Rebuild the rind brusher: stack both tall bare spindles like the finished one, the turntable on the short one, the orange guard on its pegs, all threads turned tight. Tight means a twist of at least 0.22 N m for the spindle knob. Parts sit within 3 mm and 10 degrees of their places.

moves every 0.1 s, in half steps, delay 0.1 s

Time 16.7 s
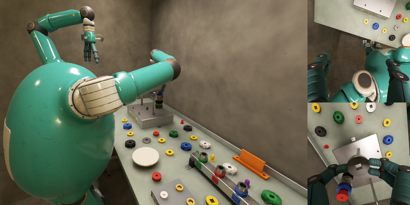C519 R503568489500600500401500483041t500469630i512528631m488527630e518521417 L410518479500600499566499425126t500575645i512426647m488426647e338482481

R501522503e503506499
R499530502e503512499
R499532502
R500532500
R501534498
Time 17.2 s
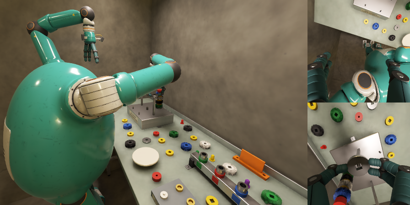C519 R503574490500600500401500483041t500469630i512528631m488527630e518523417 L410518479500600499566499425126t500575645i512426647m488426647e338482481

R500532500
R500532500
R502530501
R502526501504500502500
R503520499513500505500
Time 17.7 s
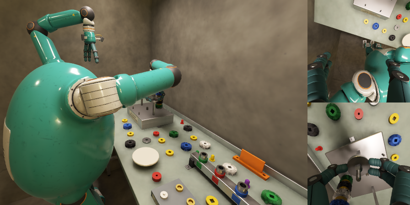C519 R503583490500600500401500483041t500469630i512528630m488527630e519529417 L409518479500600499566499425126t500575645i512426647m488426647e338482481

R503514499523500508500
R503510499529500509500
R503510499531500510500
R503510499530498512500
R503514499530498512500e534528446
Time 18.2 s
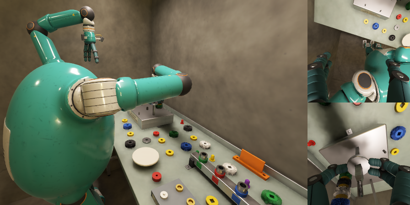C519 R502587490492597523402496482041t500469630i512528630m488527630e529535406 L410518479500600499566499425126t500575645i512426647m488426647e338482481

R503522499531498510500
R503530499529498509500
R503534499517500507500
R503534499
R503544499t500513496
